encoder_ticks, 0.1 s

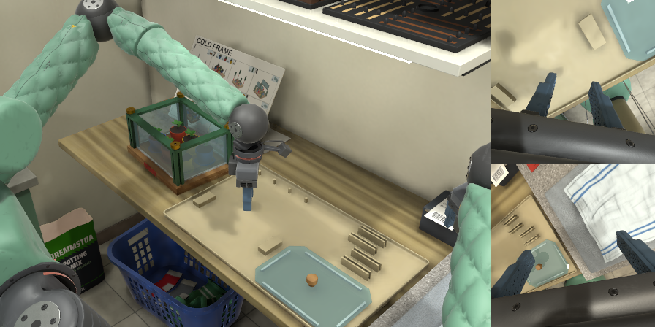R joints 113 80 -86 106 -80 93 -134, 679 -559 308, 31 14 -94, -27 -94 -23, 110. L joints 119 25 -111 115 111 -72 38, 624 -37 135, -1 0 -100, -70 -72 0, 44. Torso joints 549. Base. Camera -43 -835 920, 53 64 -55, 77 -64 0
3331,2960,1068,3256,1138,3112,522,110,3406,2330,785,3362,3315,1223,2481,44,549,0,0,2048

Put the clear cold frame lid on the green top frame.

3331,2960,1068,3256,1138,3112,522,110,3405,2284,780,3339,3319,1246,2606,44,549,0,0,2048
